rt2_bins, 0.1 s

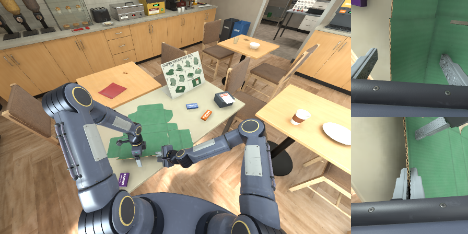R 389 170 39, 30 72 -63, 76 22 61, 3. L 362 268 27, -21 -6 -97, 94 27 -22, 101. Base. Camera 49 11 780, 66 10 -75, 15 -99 0

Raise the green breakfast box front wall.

0 127 128 127 128 128 128 255 128 128 128 128 128 128 18 128 128 128
